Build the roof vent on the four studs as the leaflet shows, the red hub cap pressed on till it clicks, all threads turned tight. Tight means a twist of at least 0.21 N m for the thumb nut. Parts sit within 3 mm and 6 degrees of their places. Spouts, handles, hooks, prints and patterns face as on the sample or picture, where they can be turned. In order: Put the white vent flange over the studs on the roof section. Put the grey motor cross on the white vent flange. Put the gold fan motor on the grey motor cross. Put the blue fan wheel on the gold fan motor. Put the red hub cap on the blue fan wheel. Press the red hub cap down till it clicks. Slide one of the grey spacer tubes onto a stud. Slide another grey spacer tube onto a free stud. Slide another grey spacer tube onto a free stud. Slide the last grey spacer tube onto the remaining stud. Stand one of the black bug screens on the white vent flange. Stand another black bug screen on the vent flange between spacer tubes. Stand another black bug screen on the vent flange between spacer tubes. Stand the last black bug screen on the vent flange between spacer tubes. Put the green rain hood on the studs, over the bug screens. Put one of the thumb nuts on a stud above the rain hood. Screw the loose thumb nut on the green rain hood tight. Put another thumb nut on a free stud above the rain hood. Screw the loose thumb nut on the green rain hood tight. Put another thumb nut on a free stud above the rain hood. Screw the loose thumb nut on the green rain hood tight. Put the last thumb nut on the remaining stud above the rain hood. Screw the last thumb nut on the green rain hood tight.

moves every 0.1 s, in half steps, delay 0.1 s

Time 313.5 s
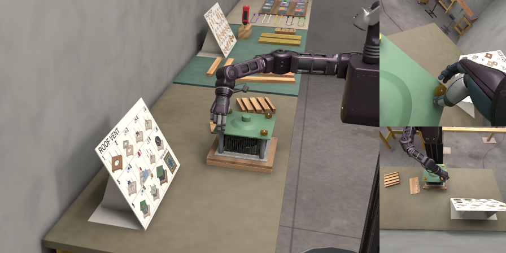C525 R535699673500600500475500403036t510513605i520561606m505562605r492534555l482533550e593653733

R491500532t501501500
R463500532
R444500519
R438502508t499500500m500495500e483502418
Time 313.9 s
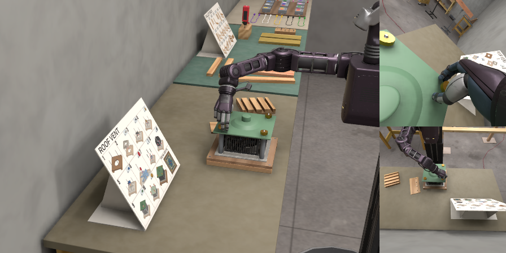C525 R535699678500600499475499403034t513517605i520561606m506566606r492534555l482533550e594653737

R452502491m500494499
R476498475i499496499m500498500
R512496464
R539498463m500501500
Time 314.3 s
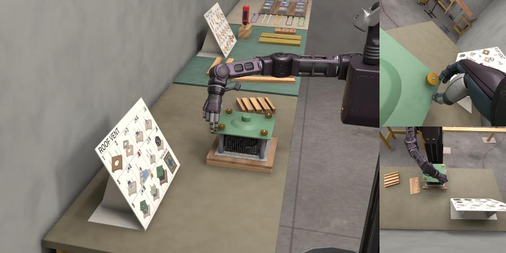C525 R526699677500600499475500403031t512517605i520561606m505561605r492534555l482533550e592654722

R557498479i501501500
R564500492t503501500
R554500506t508505500
R529498520t506505500
